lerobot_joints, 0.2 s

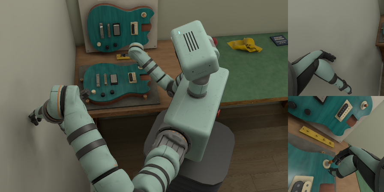R joints 18 9 20 102 16 -133 109, 402 -451 93, 0 0 -100, 1 -100 0, 18, tips 13 25 104, 18 55 104, 4 56 104. L joints 17 123 21 108 144 -94 60, 347 344 544, 0 0 -100, -100 0 0, 81, tips 13 10 103, 18 -89 104, 4 -90 105. Torso joints 395. Base. Camera -67 665 1223, 24 -60 -76, -92 -39 2
{"right_j1.pos": 17.7, "right_j2.pos": 8.6, "right_j3.pos": 19.6, "right_j4.pos": 101.9, "right_j5.pos": 15.5, "right_j6.pos": -133.1, "right_j7.pos": 109.1, "right_grip.pos": 22, "right_thumb_x.pos": 13.1, "right_thumb_y.pos": 25.1, "right_thumb_z.pos": 103.5, "right_index_x.pos": 17.7, "right_index_y.pos": 54.9, "right_index_z.pos": 104.4, "right_middle_x.pos": 3.6, "right_middle_y.pos": 56.3, "right_middle_z.pos": 104.5, "left_j1.pos": 16.8, "left_j2.pos": 123.1, "left_j3.pos": 21.3, "left_j4.pos": 108.3, "left_j5.pos": 144.5, "left_j6.pos": -94.0, "left_j7.pos": 60.5, "left_grip.pos": 100, "left_thumb_x.pos": 12.7, "left_thumb_y.pos": 10.4, "left_thumb_z.pos": 103.3, "left_index_x.pos": 17.8, "left_index_y.pos": -89.1, "left_index_z.pos": 104.3, "left_middle_x.pos": 3.7, "left_middle_y.pos": -89.6, "left_middle_z.pos": 105.5, "t1.pos": 395.4, "forward.pos": 0.0, "left.pos": 0.0, "turn_left.pos": 0.0}

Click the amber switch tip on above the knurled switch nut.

{"right_j1.pos": 17.6, "right_j2.pos": 8.6, "right_j3.pos": 19.6, "right_j4.pos": 101.9, "right_j5.pos": 15.5, "right_j6.pos": -133.1, "right_j7.pos": 109.2, "right_grip.pos": 32, "right_thumb_x.pos": 12.4, "right_thumb_y.pos": 19.9, "right_thumb_z.pos": 104.5, "right_index_x.pos": 17.7, "right_index_y.pos": 58.3, "right_index_z.pos": 105.2, "right_middle_x.pos": 3.6, "right_middle_y.pos": 58.6, "right_middle_z.pos": 105.3, "left_j1.pos": 16.8, "left_j2.pos": 123.1, "left_j3.pos": 21.3, "left_j4.pos": 108.3, "left_j5.pos": 144.5, "left_j6.pos": -94.0, "left_j7.pos": 60.5, "left_grip.pos": 100, "left_thumb_x.pos": 12.7, "left_thumb_y.pos": 10.4, "left_thumb_z.pos": 103.3, "left_index_x.pos": 17.8, "left_index_y.pos": -89.1, "left_index_z.pos": 104.3, "left_middle_x.pos": 3.4, "left_middle_y.pos": -89.6, "left_middle_z.pos": 105.2, "t1.pos": 395.4, "forward.pos": 0.2, "left.pos": 0.0, "turn_left.pos": 0.0}
